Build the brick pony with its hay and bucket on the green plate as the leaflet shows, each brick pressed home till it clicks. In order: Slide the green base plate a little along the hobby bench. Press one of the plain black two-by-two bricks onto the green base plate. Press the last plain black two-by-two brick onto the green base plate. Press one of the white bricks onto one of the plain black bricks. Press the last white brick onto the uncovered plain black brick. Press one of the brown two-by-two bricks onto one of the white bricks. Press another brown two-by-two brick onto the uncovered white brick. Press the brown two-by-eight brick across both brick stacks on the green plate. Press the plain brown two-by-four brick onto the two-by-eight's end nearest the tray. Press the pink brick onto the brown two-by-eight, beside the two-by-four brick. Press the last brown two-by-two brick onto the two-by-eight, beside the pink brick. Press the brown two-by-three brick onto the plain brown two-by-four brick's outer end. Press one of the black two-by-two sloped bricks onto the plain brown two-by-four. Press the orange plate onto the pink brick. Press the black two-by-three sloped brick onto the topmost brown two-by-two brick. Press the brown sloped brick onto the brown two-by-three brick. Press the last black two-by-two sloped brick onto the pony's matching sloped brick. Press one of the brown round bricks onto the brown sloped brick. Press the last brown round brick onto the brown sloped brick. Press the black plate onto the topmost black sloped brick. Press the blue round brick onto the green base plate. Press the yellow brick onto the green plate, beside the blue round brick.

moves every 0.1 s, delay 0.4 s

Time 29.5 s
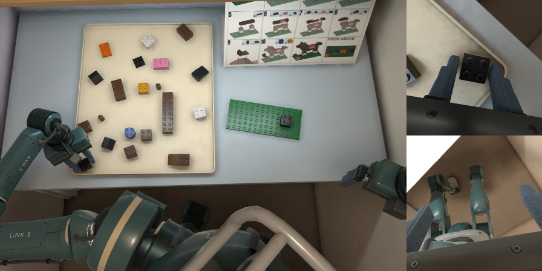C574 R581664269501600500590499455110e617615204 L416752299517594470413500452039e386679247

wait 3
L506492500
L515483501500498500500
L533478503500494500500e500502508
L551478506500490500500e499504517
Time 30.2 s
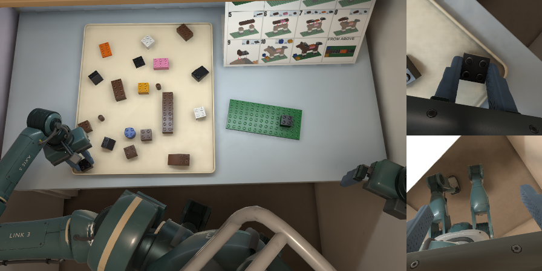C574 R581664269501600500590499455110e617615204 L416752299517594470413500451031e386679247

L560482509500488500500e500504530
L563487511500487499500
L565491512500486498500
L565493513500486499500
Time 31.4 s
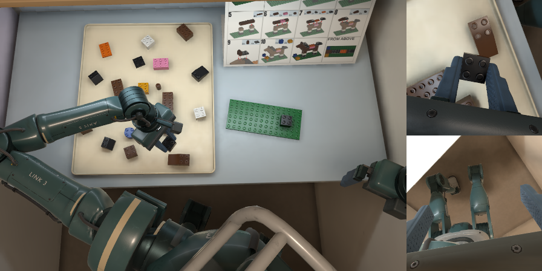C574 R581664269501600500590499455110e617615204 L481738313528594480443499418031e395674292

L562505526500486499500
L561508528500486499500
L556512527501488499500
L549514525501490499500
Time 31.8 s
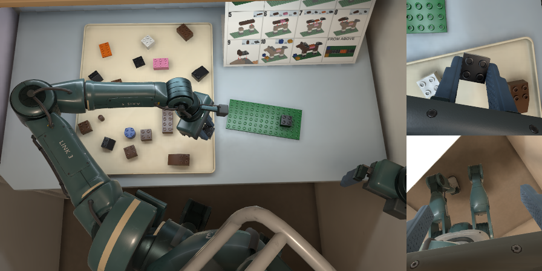C574 R581664269501600500590499455110e617616204 L511740323531594487464499407031e421668320

L533514519501494499500
L517513511501497499500
L507509506
hold
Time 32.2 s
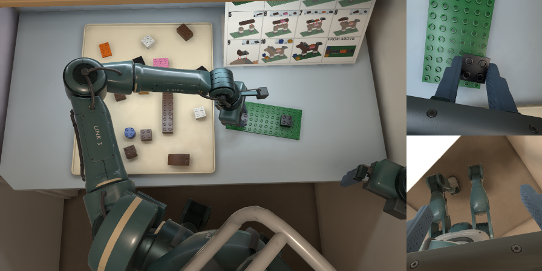C574 R581664269501600500590499455110e617616204 L532743333533594492480499402031e440669328

hold
hold
L501503500
L502507500
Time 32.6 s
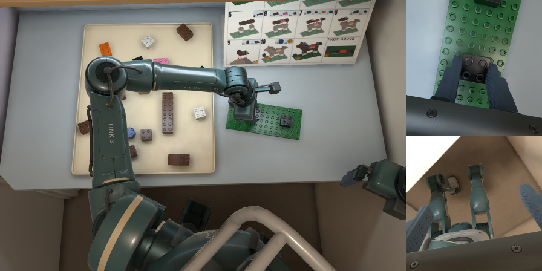C574 R581664269501600500590499455110e617616204 L539748337534594494484500401031e449672330

L501508499
L500506500
L500505500
L500506500
L499507500500500501500
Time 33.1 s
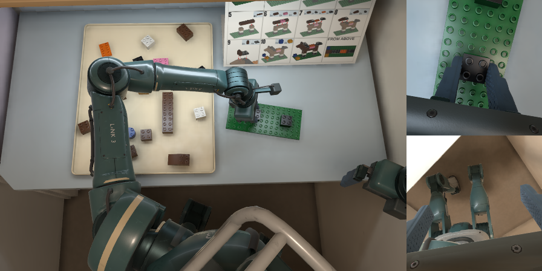C574 R581664269501600500590499455110e617616204 L540750337534594494484500401031e450673331

L498509500
L497512500500500502500e505500501
L497512499e505499501
Le504503500
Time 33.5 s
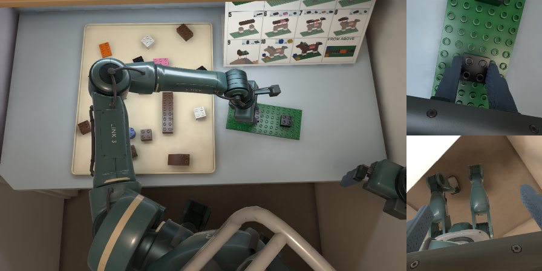C574 R581664269501600500590499455110e617616204 L540752337534594494484500401031e451674331

hold
L498507500
L499502500500500500500
L499500500
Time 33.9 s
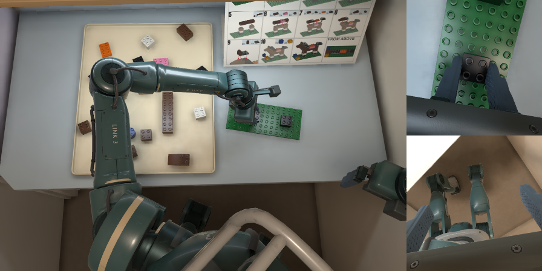C574 R581664269501600500589499455110e617616204 L540752337534594495484500401031e452673331

hold
L500500500
hold
L500500500500501500510
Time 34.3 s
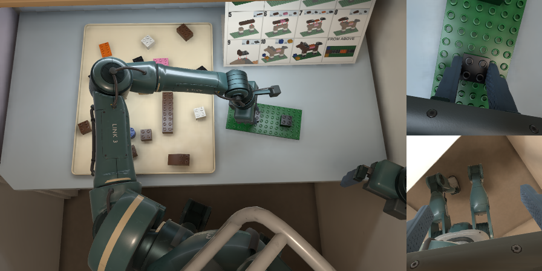C574 R581664269501600500589499455110e617616204 L540752337534594494484500401031e451674331

L500500500500501500508
L500500500500500500500
hold
L499499500
L494493501500498501500
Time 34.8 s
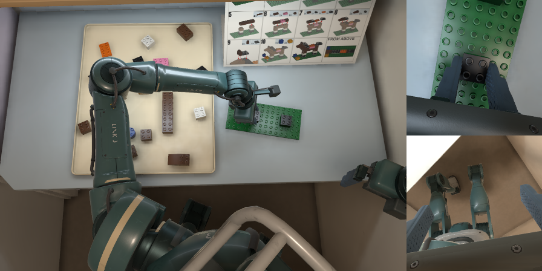C574 R581664269501600500590499455110e617616204 L540752337534594494483500401033e451674331

L485485502500495503500
L469479503501490508500
L454476504501486512509
L444479505500484514500
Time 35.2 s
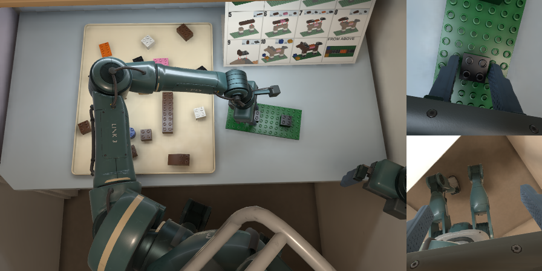C574 R581664269501600500590499455110e617616204 L539751337533594495484500401039e450673331

L441484505499483515500e470485489
L443493504498484514500e474489489
L448500503498485513500
L464507501498490509500
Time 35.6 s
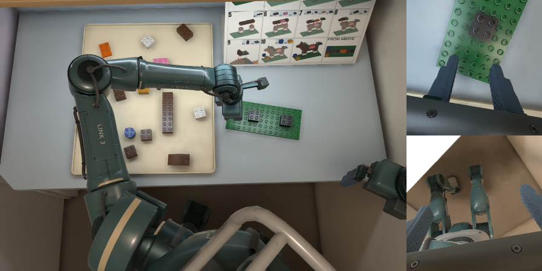C574 R581664269501600500590499455110e617616204 L524743339521598500500500400045e443667329

L481511501499495505500
L493509500
hold
hold
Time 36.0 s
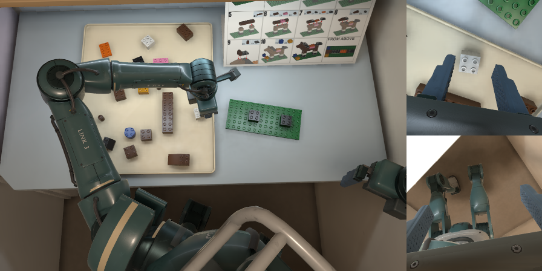C574 R581664269501600500590499455110e617615204 L500741340502600500524500403048e429663323

hold
L500512500
L500524499500499500500
L500525500
L500519500
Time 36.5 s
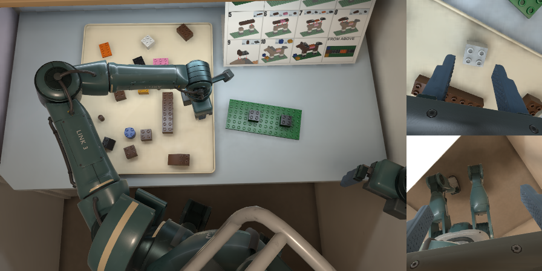C574 R581664269501600500590499455110e617615204 L498743340500600500525500403048e429663323

L500513500
L501507500
L500503500
hold
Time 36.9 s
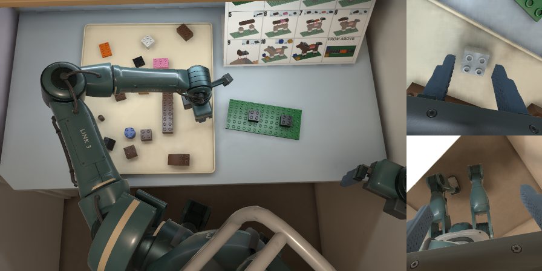C574 R581664269501600500590499455110e617615204 L498751340500600500526500403048e430667324

L500500500
L500500500500500500472
hold
hold
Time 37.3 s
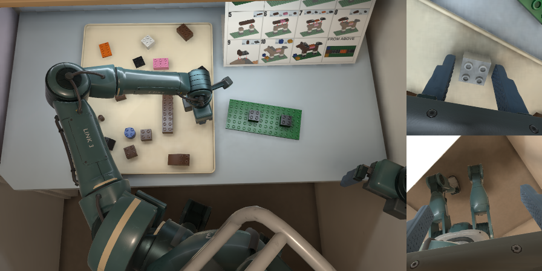C574 R581664269501600500590499455110e617615204 L498754340500600500526500403048e431668325

hold
hold
hold
hold
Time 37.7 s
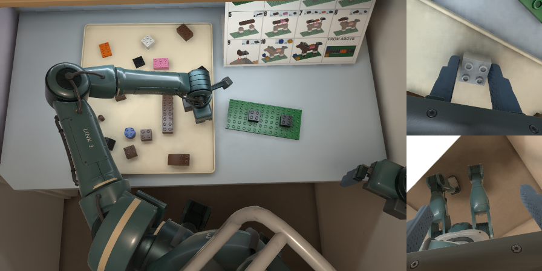C574 R581664269501600500590499455110e617615204 L498754340500600500526500403031e431668325

hold
L505491500500501500500
L513483499500502500500
L529478497500506500500e524488508
L544477495500509500500e537485511
L554478494500511500500
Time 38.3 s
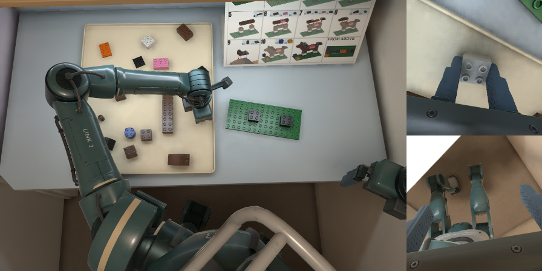C574 R581664269501600500590499455110e617615204 L499753340500600500525500403031e431668325

L557483493500511500500
L558488493500511500500
L559491493500511499500
L560494494500511499500
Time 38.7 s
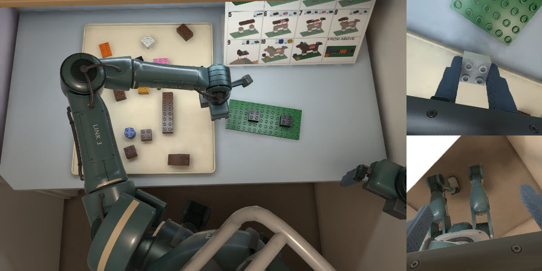C574 R581664269501600500589499455110e617616204 L516743338500600500513500401031e446663329

L559498494500511500500
L555504494500510500500
L548510495501509499500
L532513497501506499500
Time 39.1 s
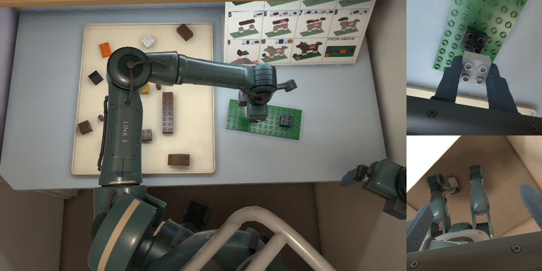C574 R581664269501600500590499455110e617616204 L538739336500600500499500400031e463662331

L515513499
L505509501
L501504501
hold
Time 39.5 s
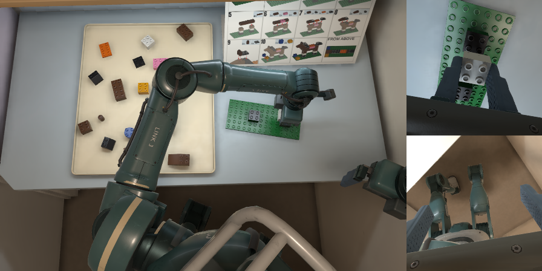C574 R582664269501600500590499455110e617616204 L562742333500600500484500401031e489668327

hold
hold
hold
L500503500
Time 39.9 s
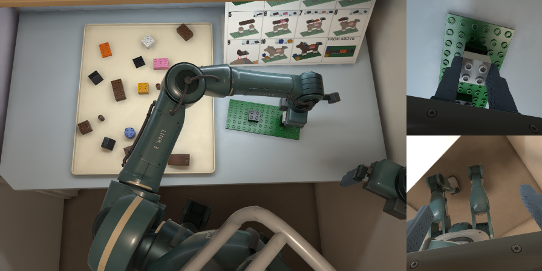C574 R581664269501600500590499455110e617616204 L563745333500600500484500401031e490669326

L500506500
L500507500500501500500
L500506501
L500505501
L500505500
L500506500
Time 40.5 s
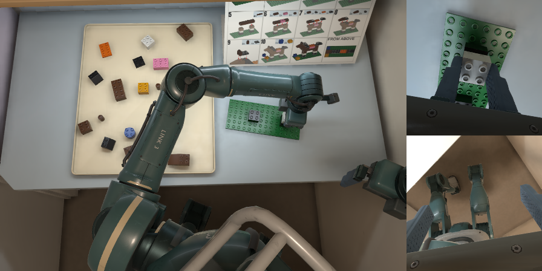C574 R581664269501600500590499455110e617616204 L563746333500600500484500401031e491670326

L499508500
L498510500500500501500
L498511500e504503499
L498510500e502501499
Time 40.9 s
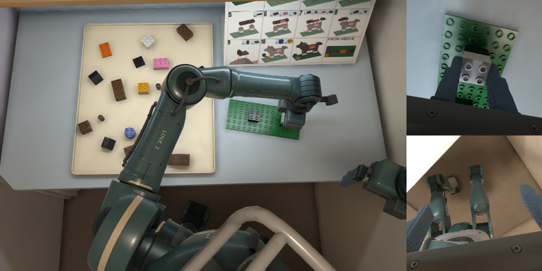C574 R581664269501600500590499455110e617616204 L563748334500600500483500401031e491671326

hold
L499505500
L500501500500500500500
L500500500
